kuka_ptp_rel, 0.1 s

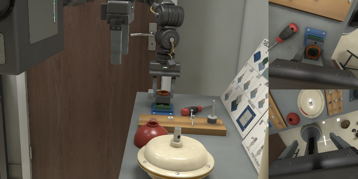R joints 123 22 -93 135 -74 28 -154, 363 -134 294, 0 0 -100, 0 -100 0, 110. L joints 98 44 -118 113 -67 -3 69, 464 313 66, 0 0 -100, -100 -3 0, 52. Torso joints 753. Base. Camera 475 -918 444, -9 95 -29, 99 11 4

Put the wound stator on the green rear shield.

L: PTP_REL {A1 -0.34, A2 -0.02, A3 -0.04, A4 -0.30, A5 0.19, A6 -0.22, A7 -0.27}
L: GRIP(41.7)
